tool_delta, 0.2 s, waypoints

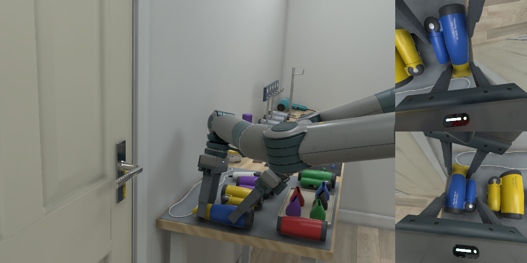R 136 519 1200, -59 80 9, 36 17 92, 90. L 41 523 1220, -16 97 -18, -36 -23 -90, 55. Camera 549, 1 23 97, 100 -4 0

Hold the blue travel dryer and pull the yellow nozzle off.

R500500500500500500490 L500500500500500500487
